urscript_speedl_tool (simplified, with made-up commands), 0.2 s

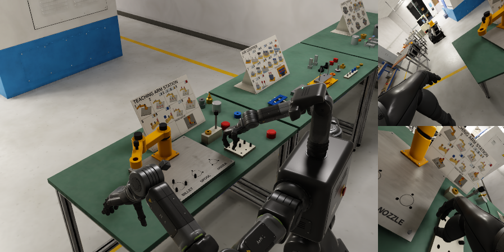R 174 1167 1646, 0 100 0, -73 0 69, 22, tips 14 29 125, 24 65 126, 6 65 125, -10 40 66, -22 39 60. L -210 851 857, 0 100 0, 83 0 -56, 96, tips 15 12 123, 21 -106 124, 4 -106 125, -13 -107 122, -28 -104 102. Base. Camera 1234, -2 53 85, 100 3 0

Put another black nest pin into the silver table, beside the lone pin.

right: speedl(in_tool([-0.210, -0.003, 0.011, 0.00, 0.00, 0.00]), a=5)
right: rq_move(198)
right: set_thumb([0.000, 0.000, 0.000])
right: set_index([0.000, 0.000, 0.000])
right: set_middle([0.000, 0.000, 0.000])
right: set_ring([0.000, 0.000, 0.000])
right: set_little([0.000, 0.000, 0.000])
left: speedl(in_tool([0.000, 0.000, 0.000, 0.00, 0.00, 0.00]), a=5)
left: rq_move(0)
left: set_thumb([0.000, 0.000, 0.000])
left: set_index([0.000, 0.000, 0.000])
left: set_middle([0.000, 0.000, 0.000])
left: set_ring([0.000, 0.000, 0.000])
left: set_little([0.000, 0.000, 0.000])
set_base([0.000, 0.000, 0.00])
